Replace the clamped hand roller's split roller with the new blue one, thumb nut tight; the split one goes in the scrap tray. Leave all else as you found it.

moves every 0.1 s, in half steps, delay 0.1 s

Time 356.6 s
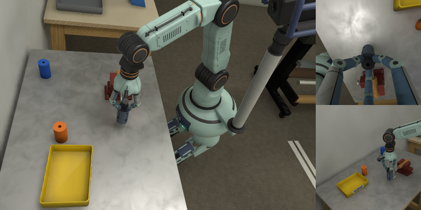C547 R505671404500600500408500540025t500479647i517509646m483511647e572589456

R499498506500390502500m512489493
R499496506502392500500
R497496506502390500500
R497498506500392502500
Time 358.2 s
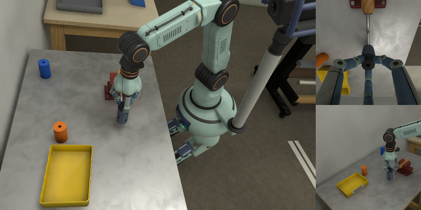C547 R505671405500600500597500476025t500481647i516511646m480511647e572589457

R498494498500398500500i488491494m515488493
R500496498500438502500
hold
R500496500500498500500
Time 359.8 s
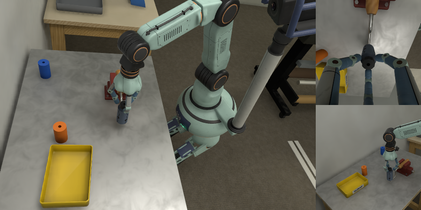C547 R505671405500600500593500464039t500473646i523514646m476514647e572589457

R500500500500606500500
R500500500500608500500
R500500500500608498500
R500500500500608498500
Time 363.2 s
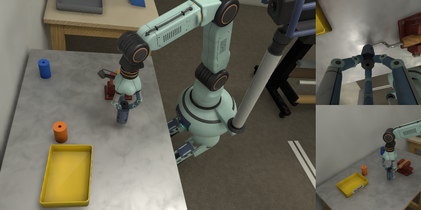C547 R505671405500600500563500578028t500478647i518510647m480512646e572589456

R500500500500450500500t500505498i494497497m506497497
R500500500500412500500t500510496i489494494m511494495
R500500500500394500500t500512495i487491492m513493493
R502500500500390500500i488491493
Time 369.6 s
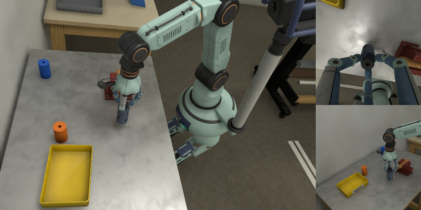C547 R505671405500600500521500598038t500473647i523513647m477513647e572589456

R500500500500562500500
R500500500500522500500
R500500500
hold
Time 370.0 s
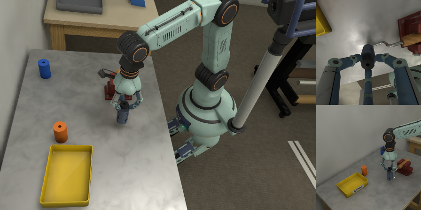C547 R505671405500600500565500576038t500473647i523513647m477513647e572589456

Rt500505500i495497500m505497500
R500500500500498500500
R500500500500496500500t500505500m505497500
R500500500500496500500t500501500i495497500m501500500
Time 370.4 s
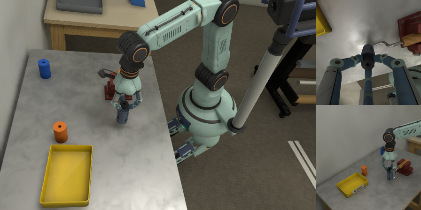C547 R505671405500600500564500577030t500477647i519511647m480512647e572589456

Ri495497500
R500500500500496500500i498499500
R500500500500486500500t500505498i496498497m508496497
R500500500500450500500t500509497i492495495m512493495
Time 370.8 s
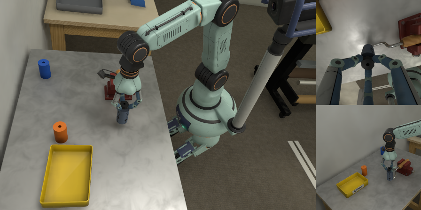C547 R505671405500600500561500579029t500476647i517510647m479512648e572589456

R500500500500412500500t500509497i491494495m513493495
R500500500500394502500t500509497i490493495m513494494
R500500500500390502500t500510496i489492494m514493493
R500500500500390500500t500511496i488492494m515493493
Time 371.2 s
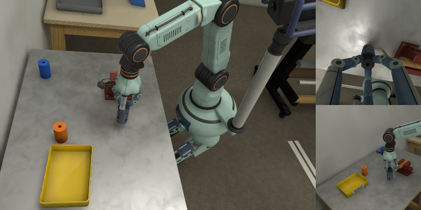C547 R505671405500600500500500600026t500478647i517510646m481510647e572589457

R500498500500390500500t500511495i487492493m515492493
R500498500500392500500
R500498502500392500500i487491493
R500498502500392502500
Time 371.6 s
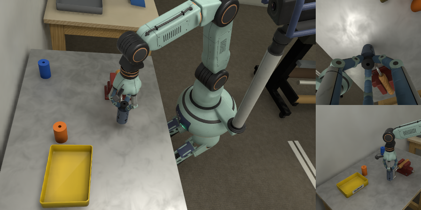C547 R505671405500600500426500567025t500479646i517510646m481510647e572589456

R502498502500392502500
R502498502500392500500
R500498502502392500500
R500498502502392500500
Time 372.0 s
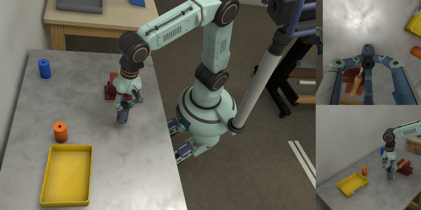C547 R505671404500600500400500490025t500479646i518509647m482510647e572589457

R502498502500392500500
R500498502500392500500
R500498502500390500500
R500498502500392502500
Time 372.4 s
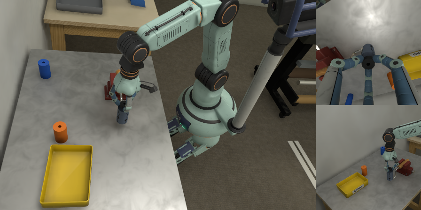C547 R505671404500600500440500420025t500479646i517510647m482511647e572589456

R500496504500392502500
R500496504500390500500
R500498502502392500500
R500496502502392502500
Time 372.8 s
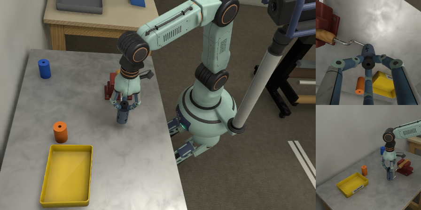C547 R505671404501600500519500402025t500479646i517510647m482511647e572589457

R500496502500392502500t500510496i485491492
R498496502500392500500
R498496502500394500500
R498496502500392502500
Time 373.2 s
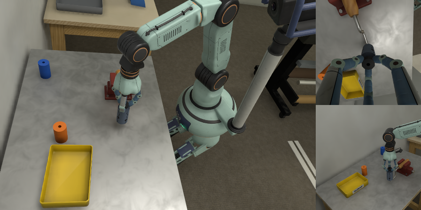C547 R506671404501600500585500448025t500479646i517511647m481511647e572589456

R500496502500392502500
R500496502500390502500
R498496502500398500500
R498496500500438500500i487490492
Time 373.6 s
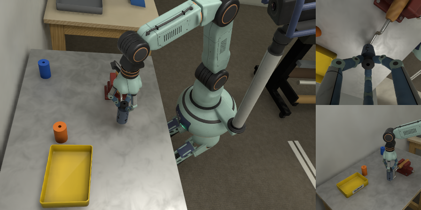C547 R506671405500600500596500527025t500479646i516510646m481510647e572589457

R498496500500478502500
hold
hold
R498496500500504500500t500508497i490492495m512494495
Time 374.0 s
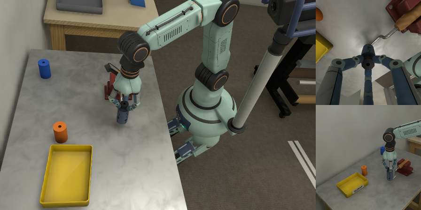C547 R505671405500600500590500544025t500479646i516510646m481510647e572589457

R500496500500506500500t500503499i497497498m504498498
R498496500500510500500t500499500i501501500m499500500
R498498500500520500500t500497500i502502500m497501500
R500498502500554500500t500495500i504502500m496502500
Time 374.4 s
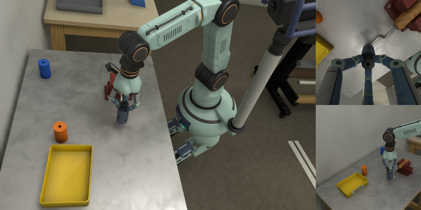C547 R505670405500600500592500539029t500478647i518511647m479512648e572589457

R500500502500590500500t500495500i506503499m496502499
R500500500500604500500t500497500i505502500m498502499
R500500498500606498500i503501500
R500500500500608498500
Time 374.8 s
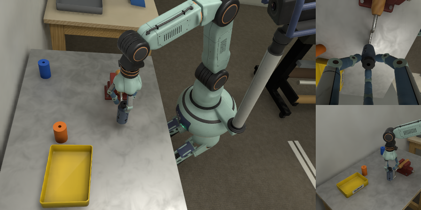C547 R505670405500600500596500474038t500473647i523514646m476513647e572589457

R500502500500608500500
R500502500500608500500
R500500500500608500500
R500500500500608500500
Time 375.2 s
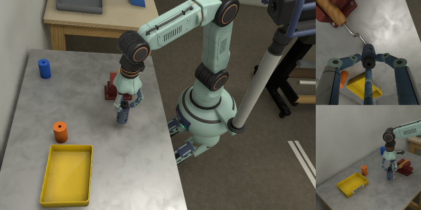C547 R505670405500600500546500411039t500473647i523514647m476514647e572589457

R500500500500608500500
R500500500498608498500
R500500500498610498500
R500500500500610500500
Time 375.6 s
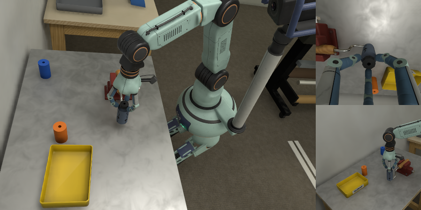C547 R505670405500600500465500406039t500473647i523514647m476514647e572589457

R500500500500606500500
R500500500500606500500
R500500500500608500500
R500502500500608500500
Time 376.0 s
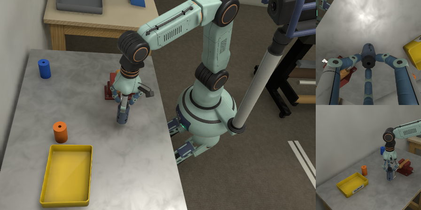C547 R505670405500600500407500462039t500473647i523514647m476514647e572589457

R500502500498608498500
R500500500498608500500
R500500500500608500500
R502500500500608500500
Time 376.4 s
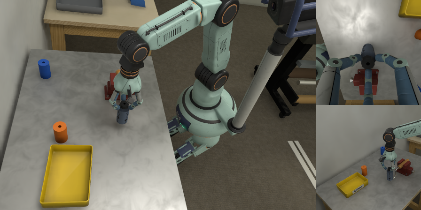C547 R505670405500600500410500543039t500473647i523514647m476514647e572589457

R500500500500608500500
R500500500500608500500
R500500500500608500500
R500500500500608500500
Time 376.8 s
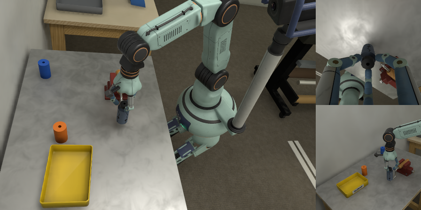C547 R505671405500600500470500595039t500473647i523514647m476514647e572589456

R500500500498608500500
R500502500498608500500
R500500500500598498500
R500500500500562498500
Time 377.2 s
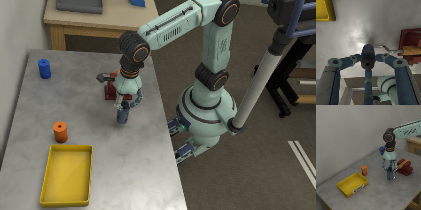C547 R505671405500600500549500587039t500473647i523514647m476514647e572589457

R500500500500522500500
hold
hold
R500500500500498500500t500505500i496498500m504498500
